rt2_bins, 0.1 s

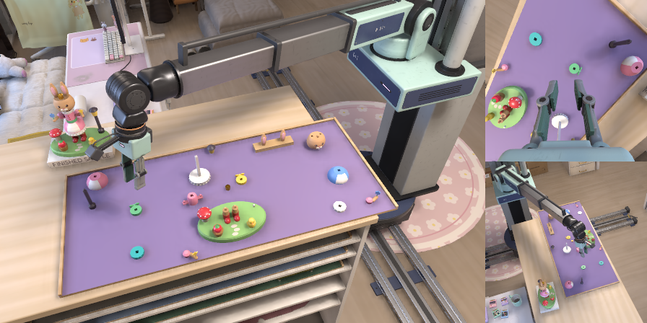R 971 358 984, 18 10 -98, 56 -83 2, 27. Base. Camera 879 1042 1669, -17 -68 -71, -96 29 -4

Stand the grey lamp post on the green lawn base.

0 144 119 125 130 124 122 182 128 128 128
